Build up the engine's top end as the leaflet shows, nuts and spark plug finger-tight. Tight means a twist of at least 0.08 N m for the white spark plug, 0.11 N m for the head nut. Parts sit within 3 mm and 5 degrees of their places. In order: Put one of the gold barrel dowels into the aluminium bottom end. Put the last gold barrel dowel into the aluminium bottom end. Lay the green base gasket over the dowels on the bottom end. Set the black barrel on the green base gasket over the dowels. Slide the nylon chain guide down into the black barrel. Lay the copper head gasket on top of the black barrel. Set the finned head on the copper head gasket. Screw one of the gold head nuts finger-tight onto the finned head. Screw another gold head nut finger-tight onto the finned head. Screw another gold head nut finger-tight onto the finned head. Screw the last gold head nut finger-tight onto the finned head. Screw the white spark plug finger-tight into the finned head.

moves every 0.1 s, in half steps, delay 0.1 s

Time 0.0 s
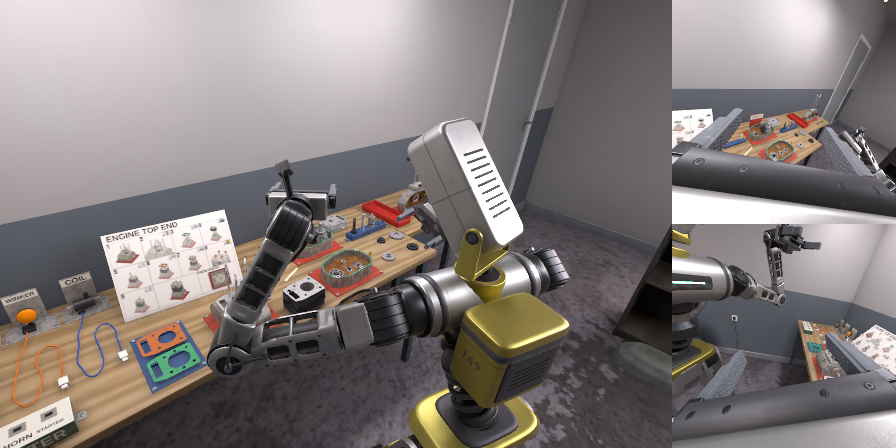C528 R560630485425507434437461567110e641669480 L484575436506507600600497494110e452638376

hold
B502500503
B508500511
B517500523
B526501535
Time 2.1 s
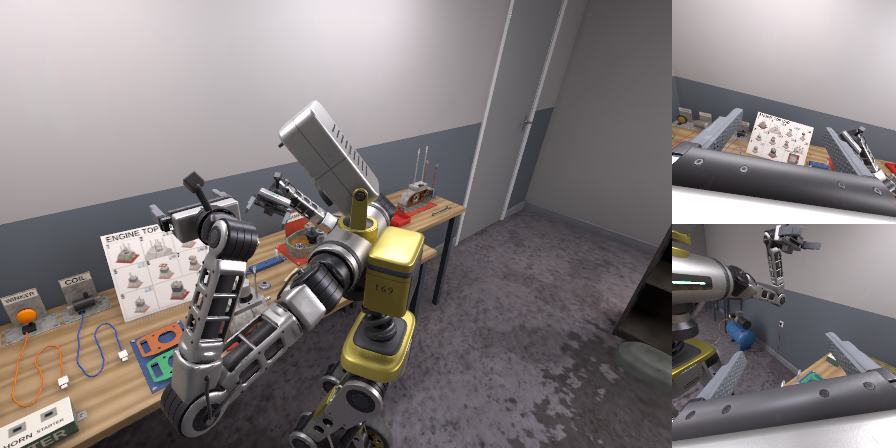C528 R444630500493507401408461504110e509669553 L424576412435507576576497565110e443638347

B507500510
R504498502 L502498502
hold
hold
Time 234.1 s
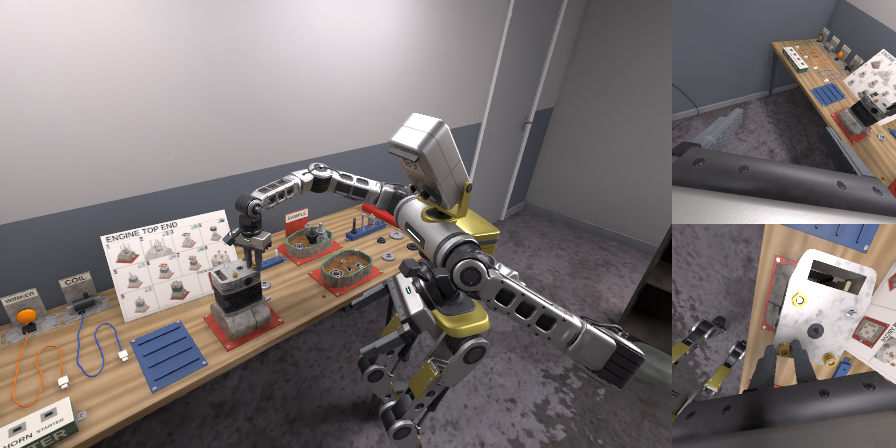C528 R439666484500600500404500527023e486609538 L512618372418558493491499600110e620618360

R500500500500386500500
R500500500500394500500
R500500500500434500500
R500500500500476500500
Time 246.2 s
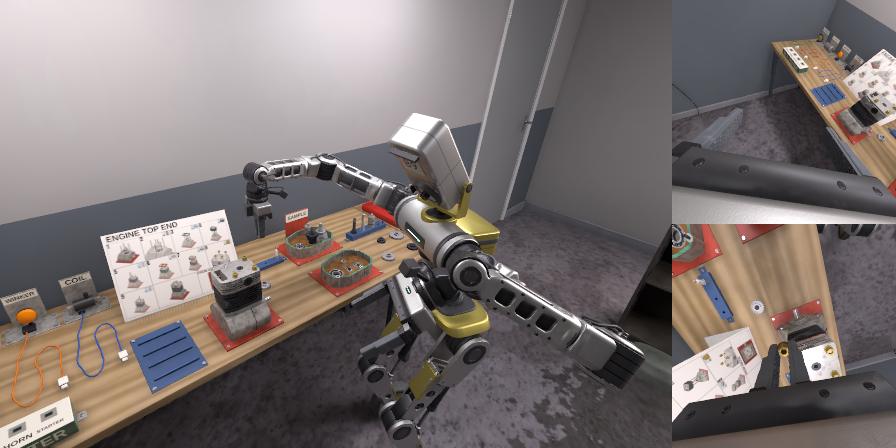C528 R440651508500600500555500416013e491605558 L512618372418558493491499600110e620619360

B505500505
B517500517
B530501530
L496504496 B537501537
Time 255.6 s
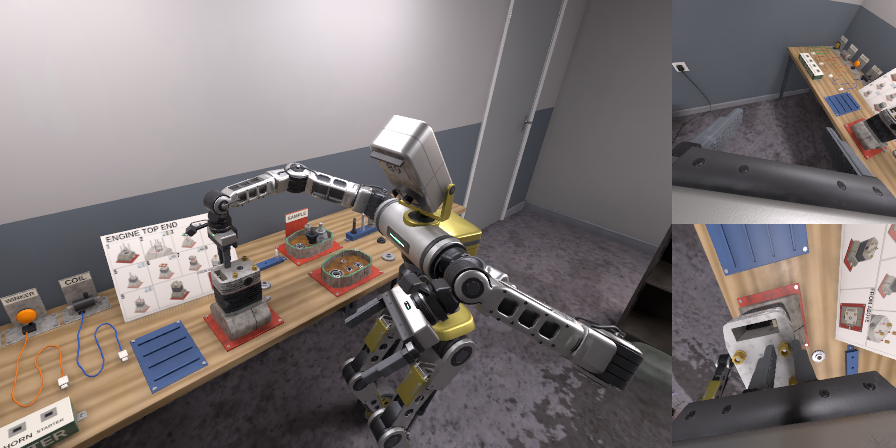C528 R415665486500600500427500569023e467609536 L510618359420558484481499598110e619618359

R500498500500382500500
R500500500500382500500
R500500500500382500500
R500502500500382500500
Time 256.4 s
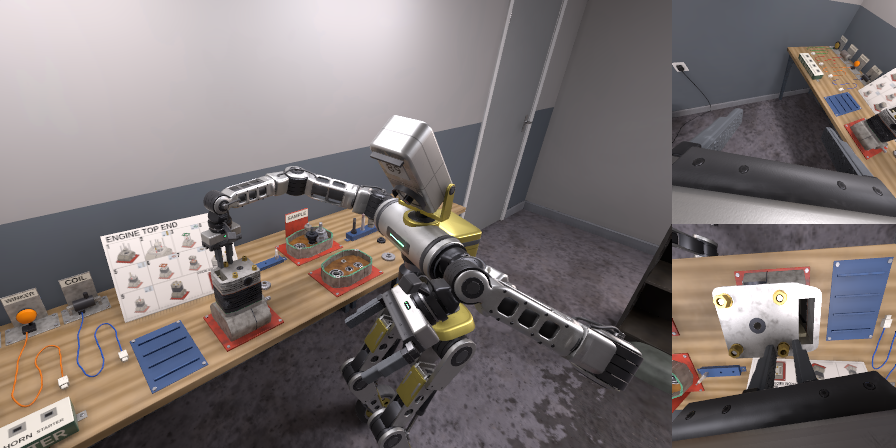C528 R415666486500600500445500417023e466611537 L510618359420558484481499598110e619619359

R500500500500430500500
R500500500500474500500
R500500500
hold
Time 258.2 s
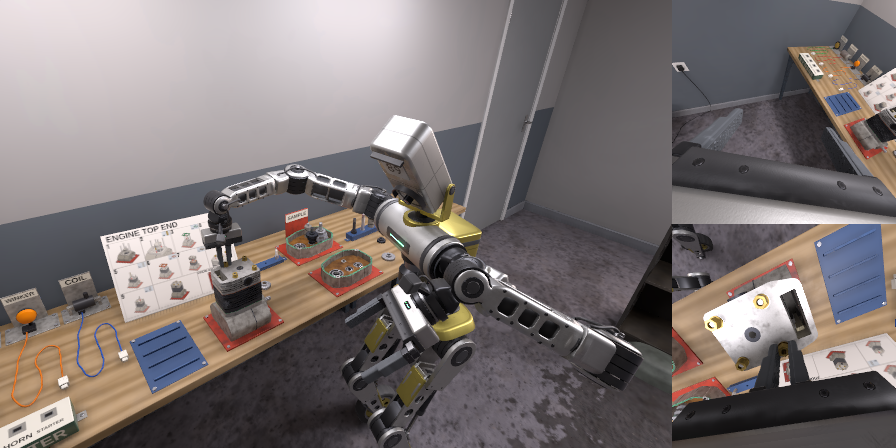C528 R415666486500600500408500460013e466610537 L510618359420558484481500598110e618619359

R500500498500618500500
R498500498500618500500
R498500498500618500500
R498500498500618502500
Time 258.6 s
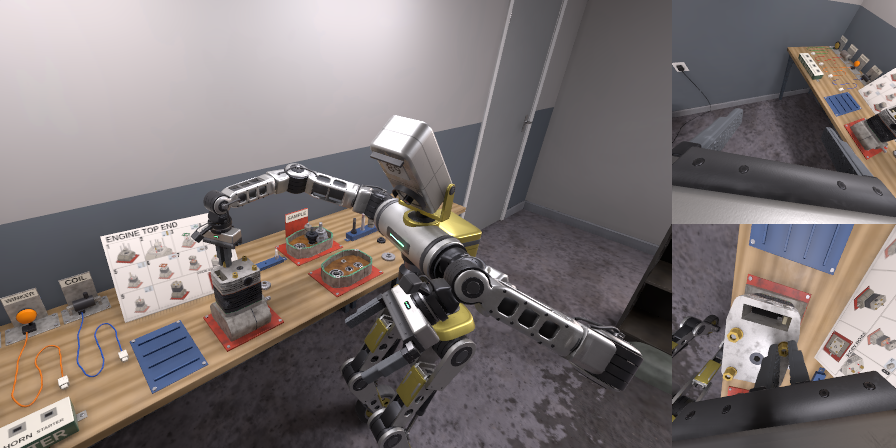C528 R415666486500600500410500544013e467609536 L510618359420558484481499598110e618619359

R498500498500620502500e504486498
R498500498500620500500
R498500498500618500500
R498500500500618502500
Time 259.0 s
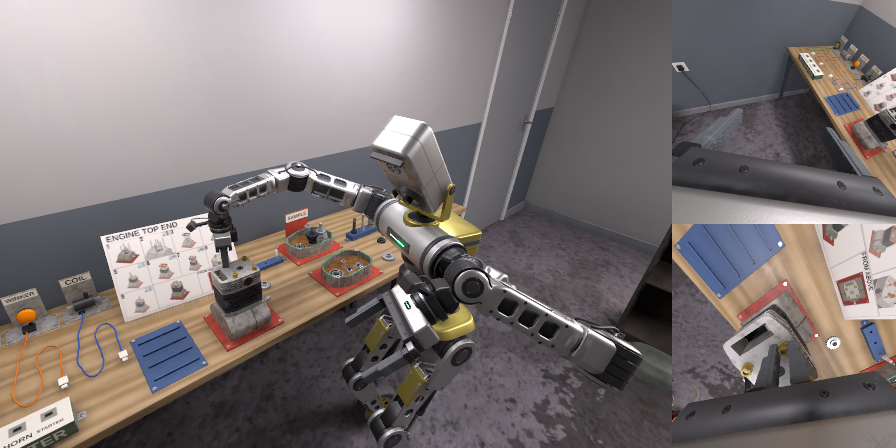C528 R415666486500600500477500597013e467607536 L510618359420558484481499598110e618619359

R498500500500618502500
R498500500500618500500
R498500500500618500500e504486494
R498500500500618502500
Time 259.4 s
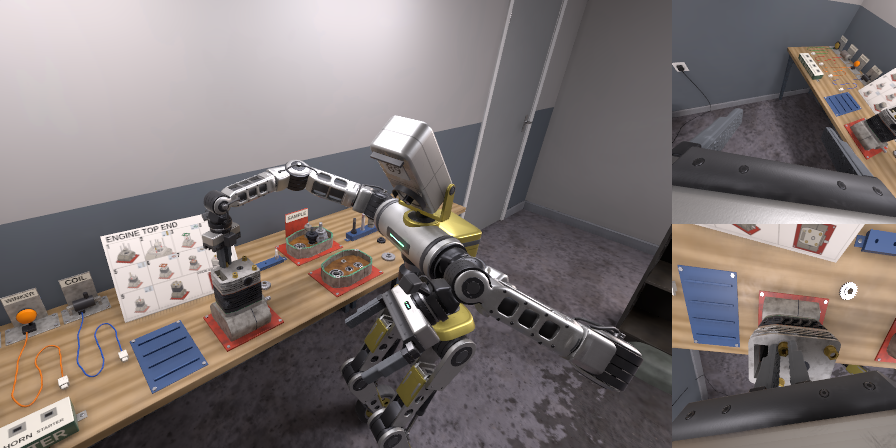C528 R415666486500600500559500581013e467606535 L510618359420558484481499598110e618619359

R498500500500618500500
R498500500500618500500
R500500500500618500500
R500500500500618500500
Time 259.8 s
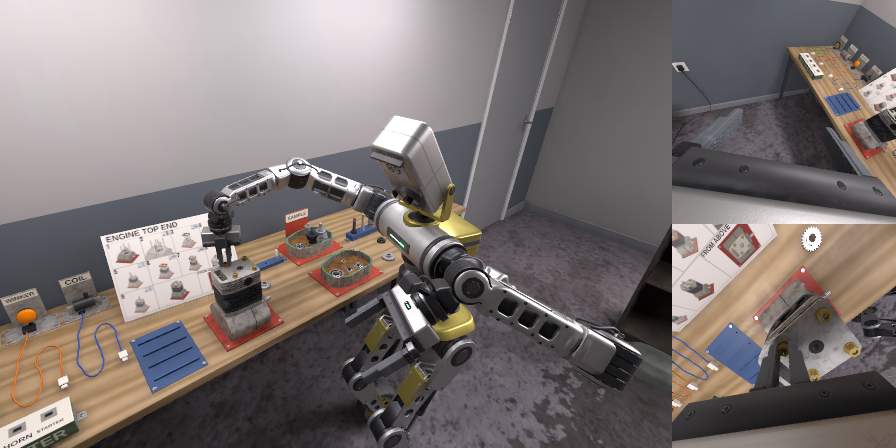C528 R415666486500600500600500507013e468603534 L510618359420558484481499598110e618619359

R500500500500592500500
R500500500500546500500
hold
R500500500500502500500
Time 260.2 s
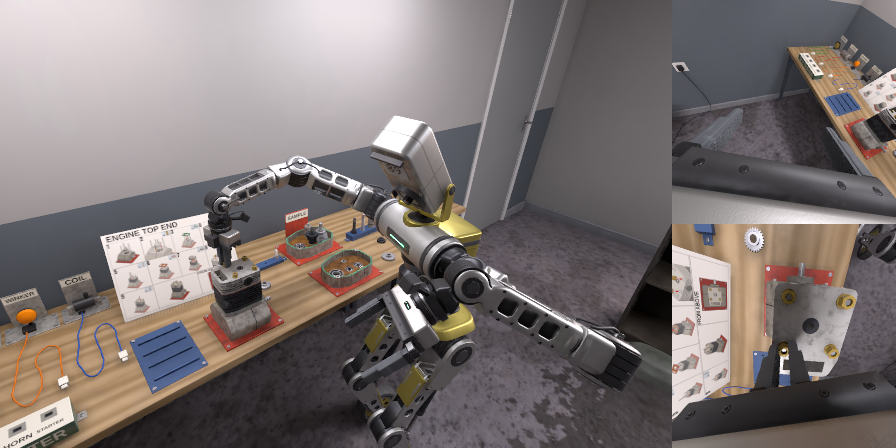C528 R415666486500600500584500446013e469602534 L510618359420558484481499598110e618619359

hold
hold
R500500500500500500510
hold
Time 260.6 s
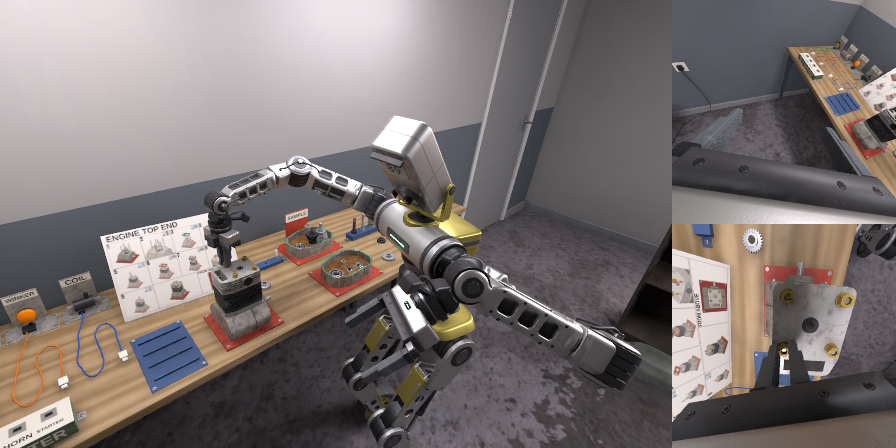C528 R415666486500600500584500445013e469602534 L510618359420558484481499598110e618619359

hold
hold
R500500500500474500500
R500500500500428500500
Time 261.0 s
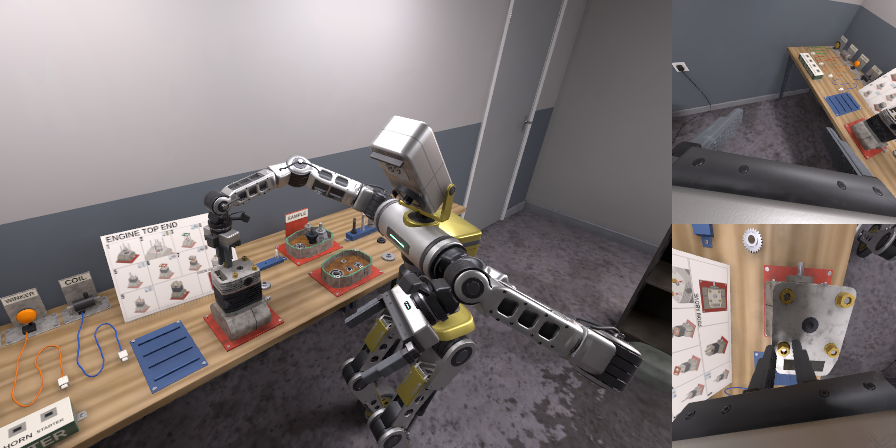C528 R415666486500600500584500445023e469602534 L510618359420558484481499598110e618619359

R500500500500394500500e498504502
R500500500500382500500
R500500500500382502500
R500500500500382500500
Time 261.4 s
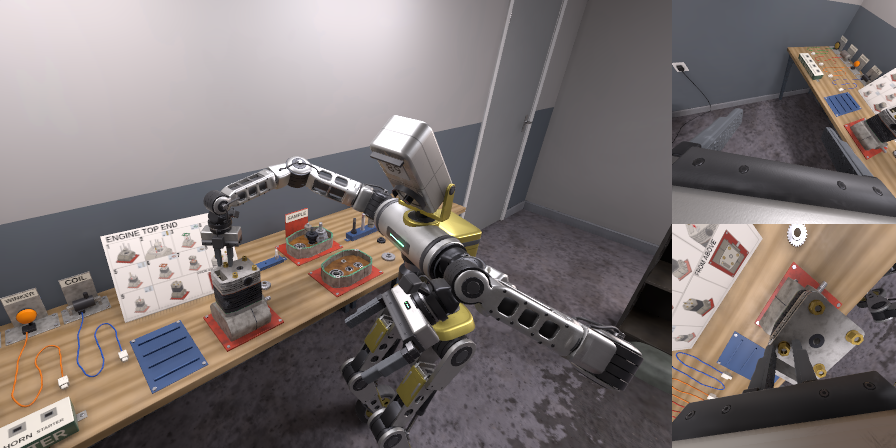C528 R415666486500600500600500510023e468603534 L510618359420557484481499598110e619618359

R500500500500382500500
R500500498500382500500
R500500500500382500500
R498500500500382500500
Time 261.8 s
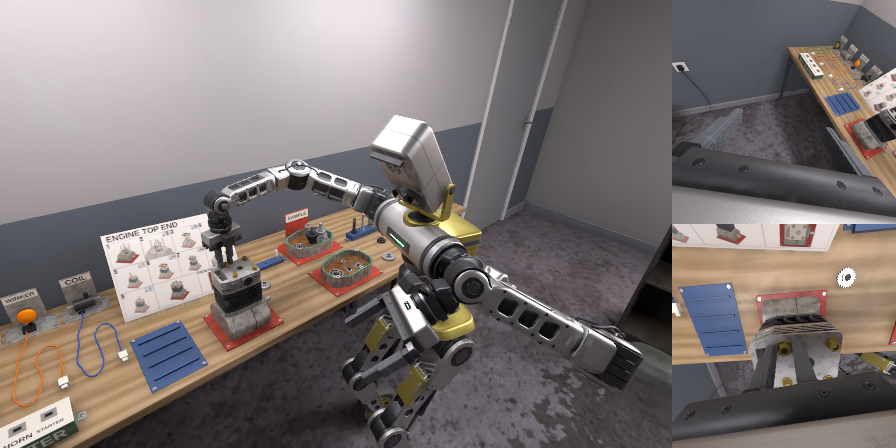C528 R415666486500600500557500582023e467606535 L510618359420558484481499598110e619618359

R500500500500382502500e498504502
R500500500500382502500
R500498500500382500500
R500502500500382500500
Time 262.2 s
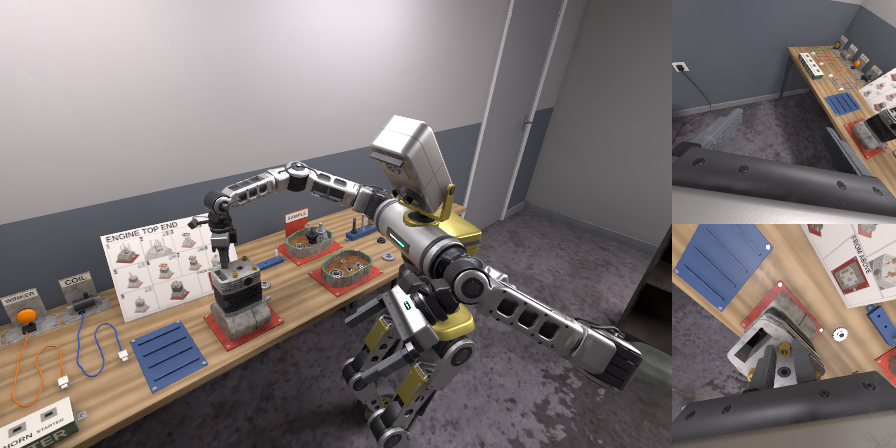C528 R415666486500600500473500596023e467607536 L510618359420558484481499598110e618619359

R500502500500382500500
R500500500500382500500
R500498500500382500500e500502500
R500500500500382500500
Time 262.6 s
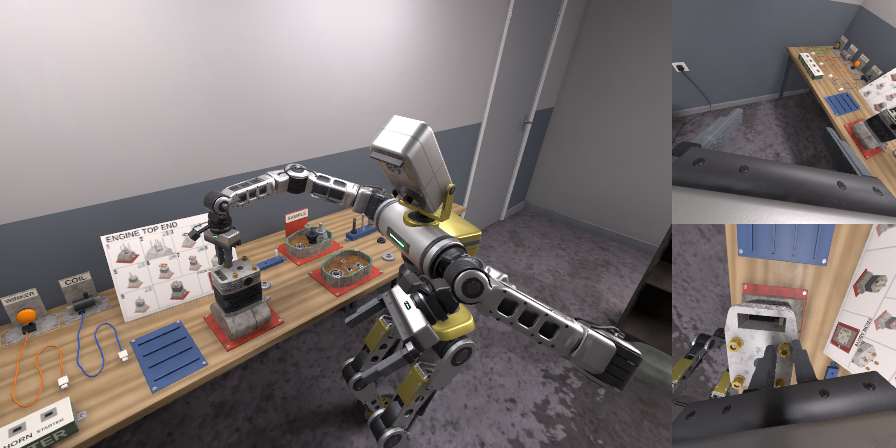C528 R415666486500600500409500542023e467610537 L510618359420558484481499598110e618619359

R500500500500382500500
R500500500500382500500
R500502500500382500500
R500500500500382500500
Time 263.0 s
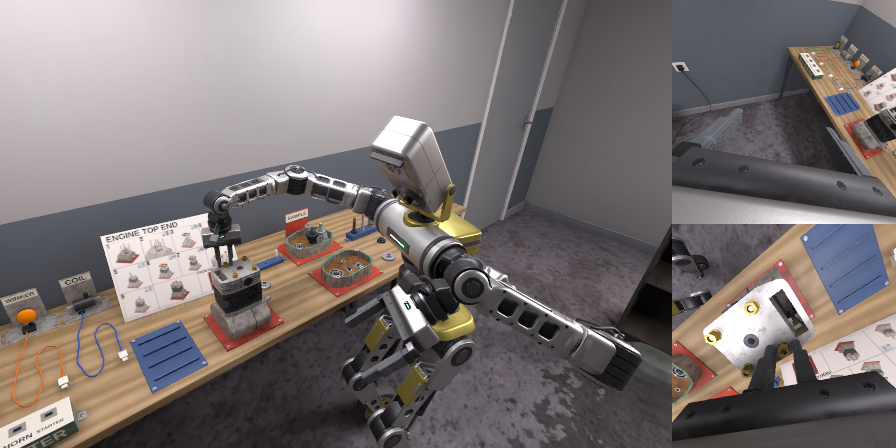C528 R415666486500600500410500457023e466611537 L510618359420558484481499598110e618619359

R500500500500382500500e502498502
R500500502500382500500
R500500500500406500500
R500500500500454500500
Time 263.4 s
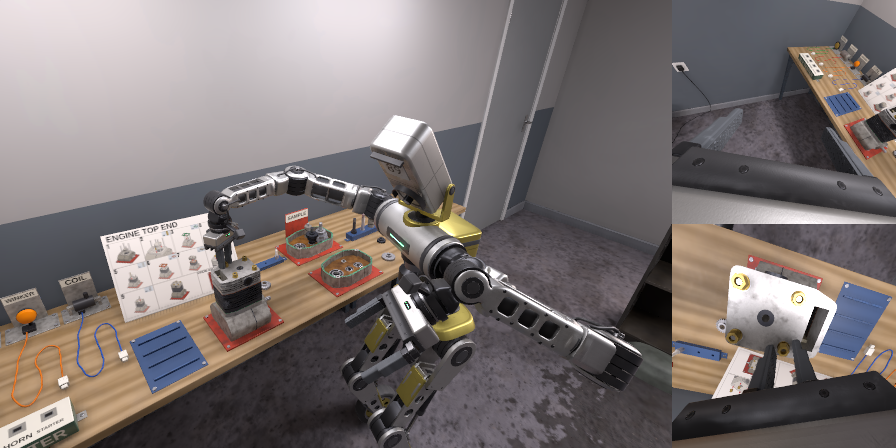C528 R415666486500600500475500403023e466612537 L510618359420557484481499598110e618619359

hold
R500500500
R500500500500500500500
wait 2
R500500500500500500477
hold
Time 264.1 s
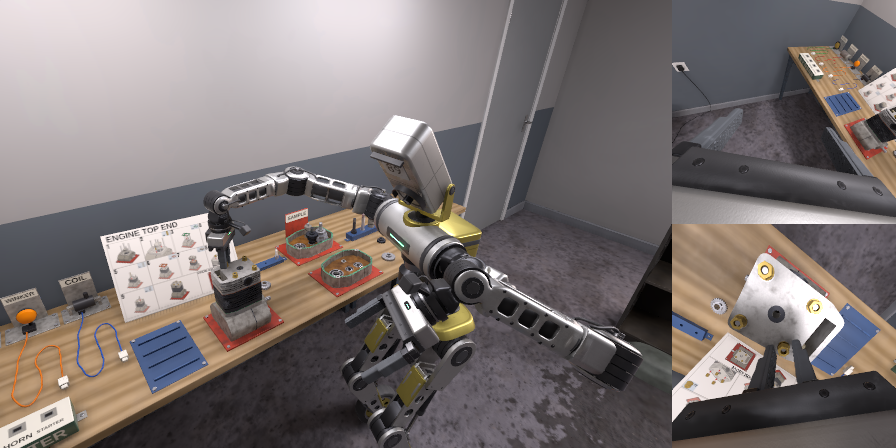C528 R415666486500600500495500400023e466612537 L510618359420558484481499598110e618619359

hold
hold
R500500498500526500500
R500500498500572500500
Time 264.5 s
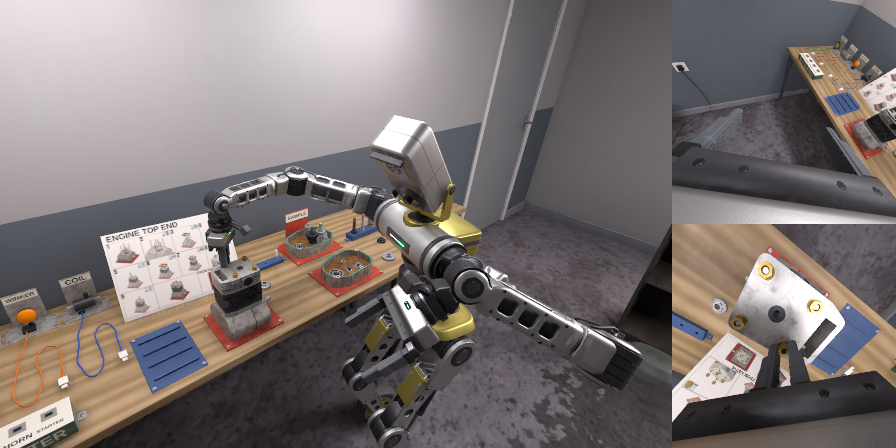C528 R415666486500600500495500400013e466612537 L510618359420558484481499598110e618619359

R500500498500606500500
R500500498500616500500
R500500498500618500500
R500500498500618500500
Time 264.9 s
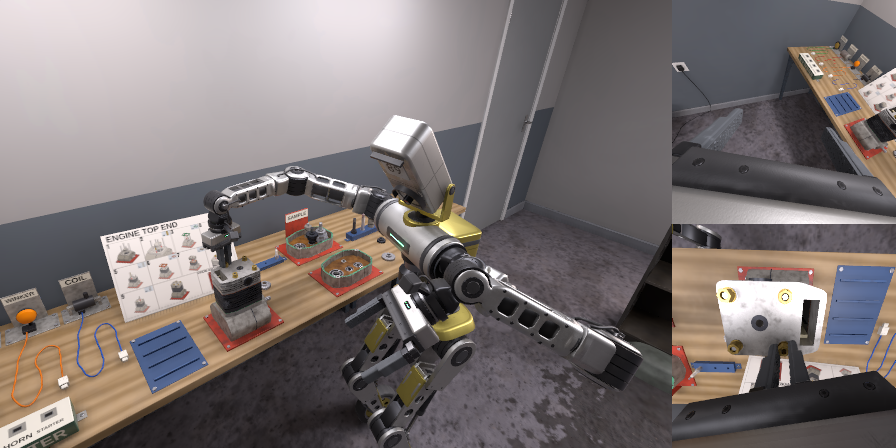C528 R415666486500600500434500425013e466612537 L510618360420558484481500598110e618619359

R500500498500618500500e502490498
R500500498500618500500
R498500498500618500500
R498500498500618500500
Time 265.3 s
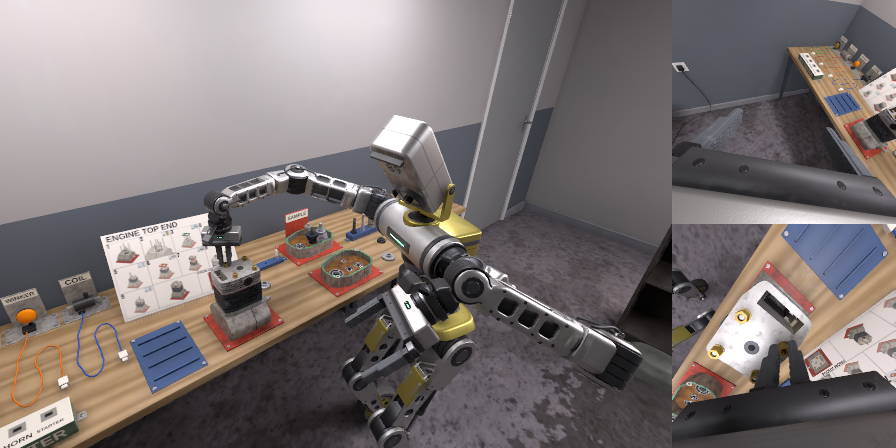C528 R415666486500600500400500502013e466610537 L510618359420557484481499598110e618619359

R498500498500618500500e504486496
R498500498500618500500
R498500498500618500500
R498500498500620500500
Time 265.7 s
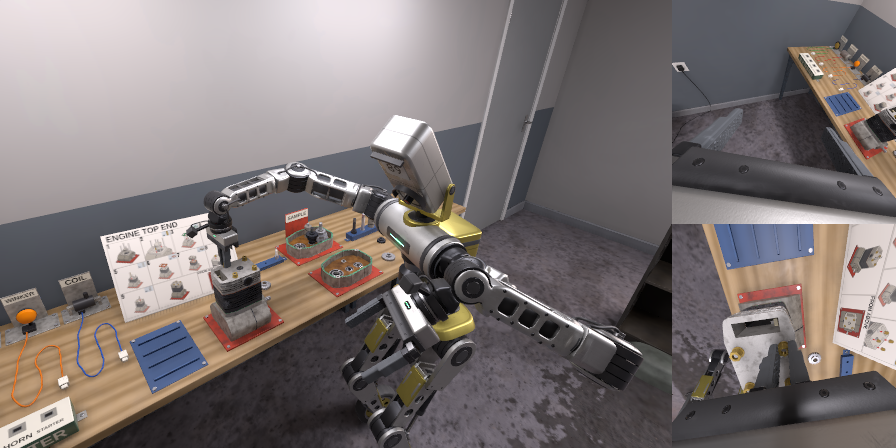C528 R415666486500600500437500578013e467608536 L510618359420558484481499598110e618619359

R498500498500620502500
R498500498500618502500
R498500498500618500500
R498500498500618500500
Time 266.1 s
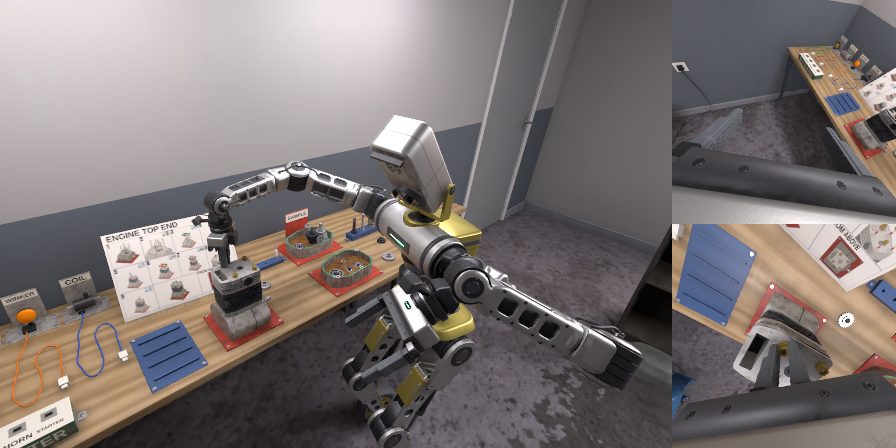C528 R415666486500600500520500598013e467607536 L510618359420558484481499598110e618619359

R498500498500618500500e504486494
R498500498500618502500
R498500498500618502500
R498500498498618500500
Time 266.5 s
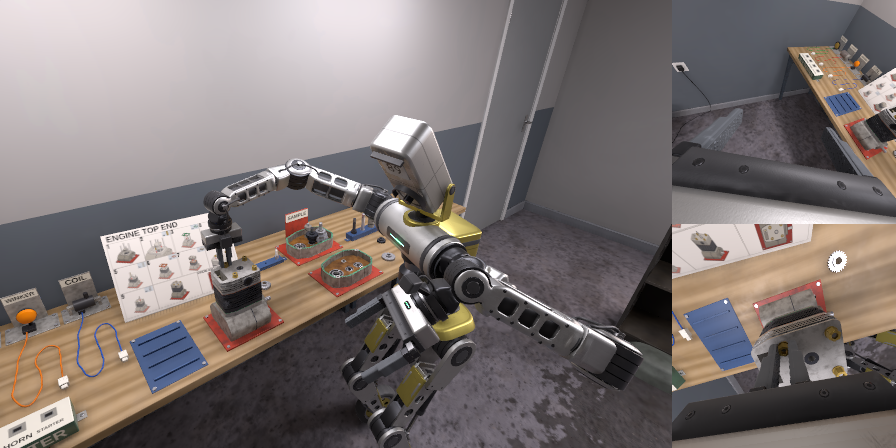C528 R415666486500600501588500548013e468604535 L510618359420557484481499598110e619618359

R498500498498618500500
R498500498500618500500
R498500498500592500500
R500500498500546502500
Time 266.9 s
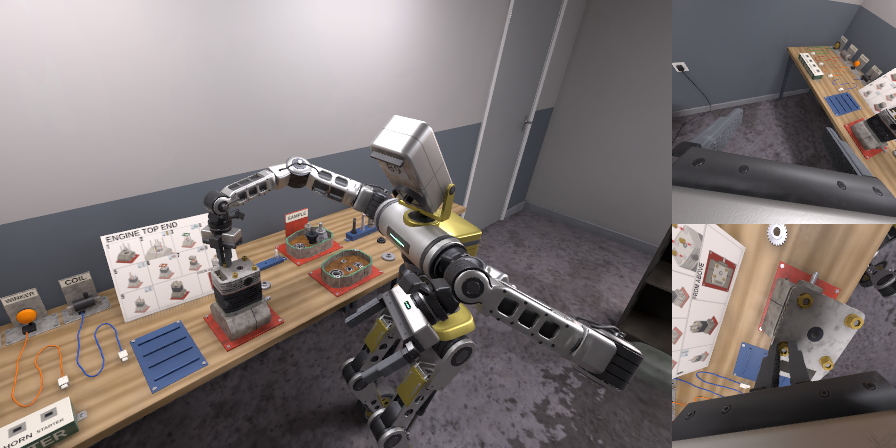C528 R415666486500600500593500464013e468603534 L510618360420558484481499598110e619618359

R500500498500514502500
hold
hold
R500500498500498500510
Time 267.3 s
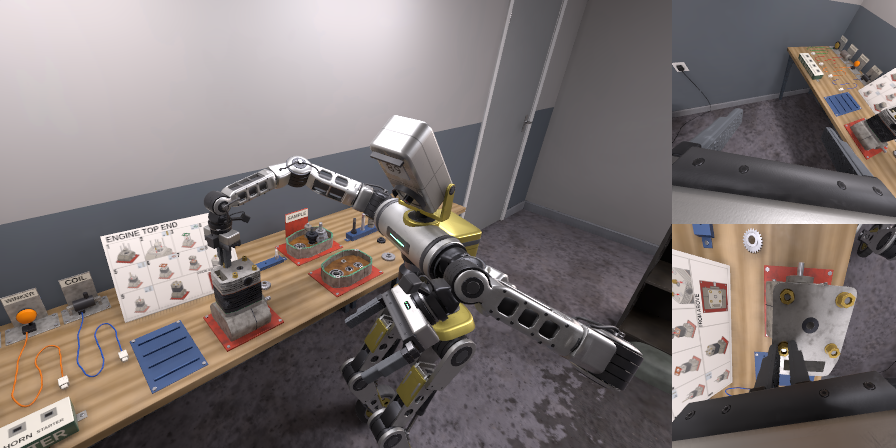C528 R415666486500600500584500445013e468602534 L510618359420558484481500598110e619618359

hold
hold
hold
R500500502500474500500
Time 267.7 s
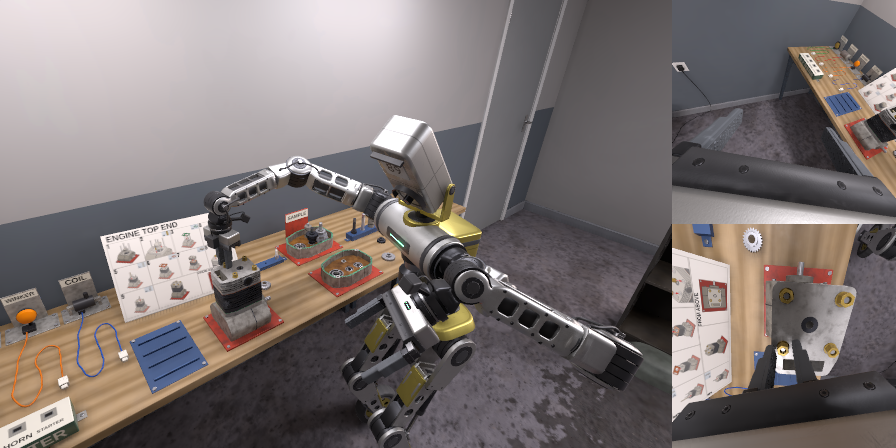C528 R415666486500600500584500446023e468602534 L510618359420558484481499598110e619618359

R500500502500428500500e500502502
R500500502500394500500
R500500500500384500500
R500500500500382500500
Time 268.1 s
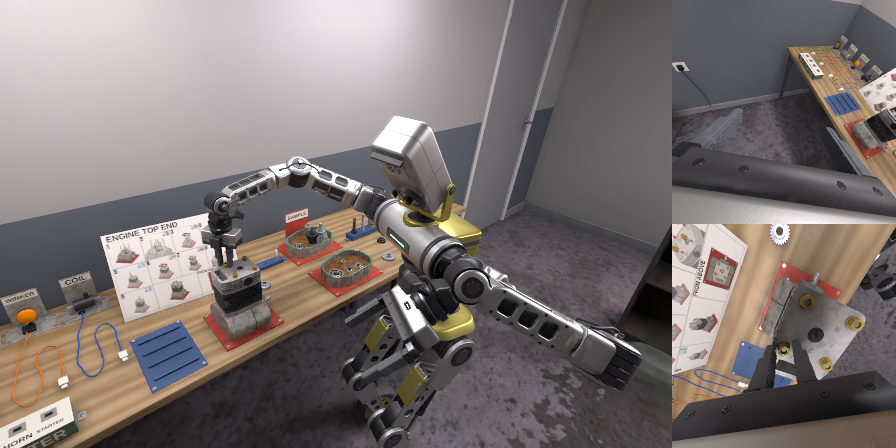C528 R415666486500600500599500488023e468603534 L510618359420558484481499598110e618619359

R500500500500382500500
R500500500500382500500
R500502500500382500500
R500502500500382500500e498506502
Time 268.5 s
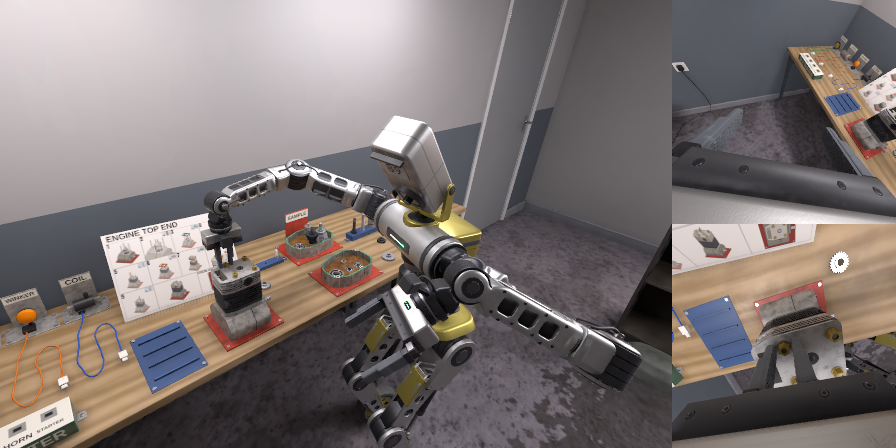C528 R415666486500600500573500568023e468606535 L510618359420558484481499598110e618619359

R498500500500382502500
R500500500500382500500
R500500500500382500500
R500500500500382500500
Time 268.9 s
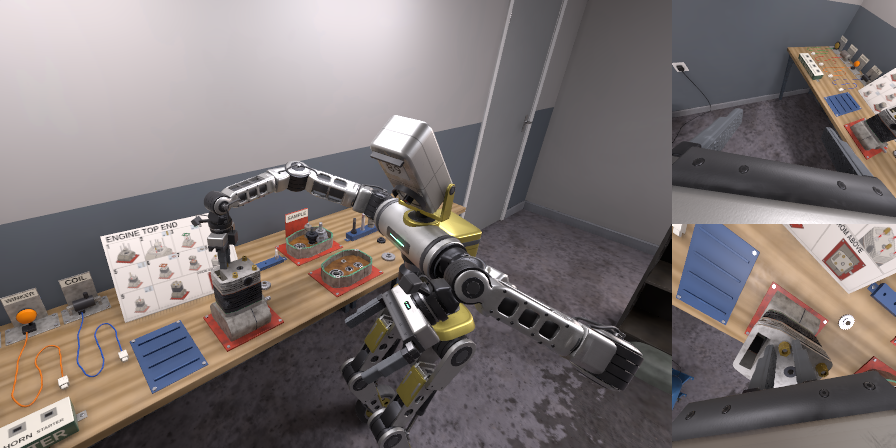C528 R415666486500600500495500600023e467607536 L510618359420557484481499598110e619618359

R500500500500382500500
R500500500500382500500e500502500
R500500500500382500500
R500500500500382502500
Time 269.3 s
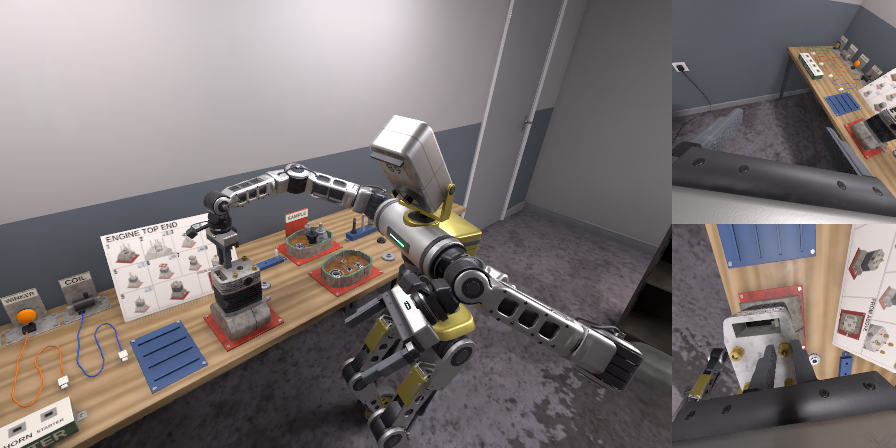C528 R415666486500600500420500561023e467609536 L510618359420558484481499598110e619619359

R500500500500382500500
R500500500500382500500
R500500500500380500500
R500500500500382500500
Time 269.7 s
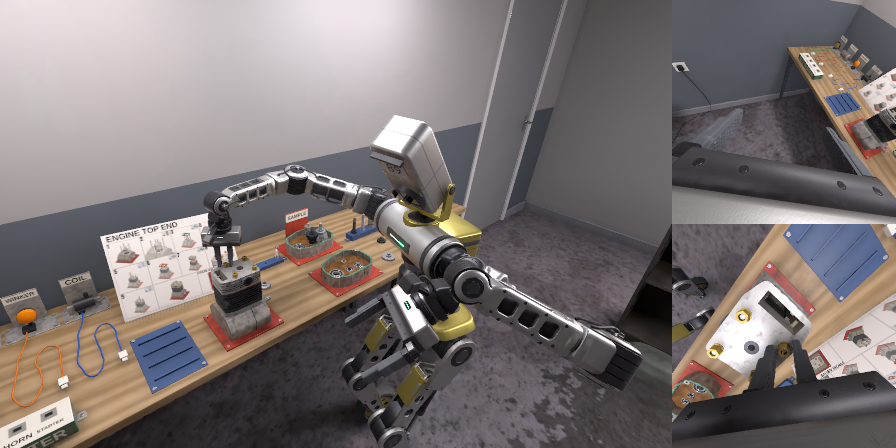C528 R415666486500600500402500478023e466611537 L510618359420558484481499598110e618619359

R500500500500382500500e500500500
R500500500500382500500
R500500500500382500500
R500500500500408500500
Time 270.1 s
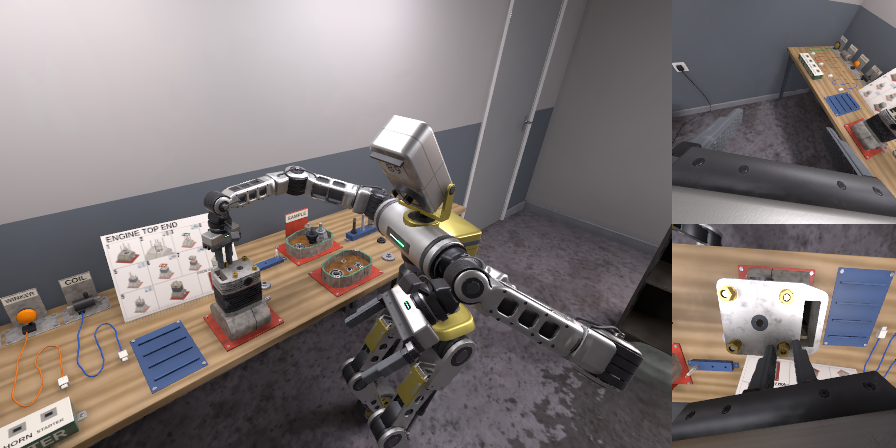C528 R415666486500600500455500411023e466612537 L510618359420558484481499598110e618618359

R500500502500454500500
R500500500
hold
hold
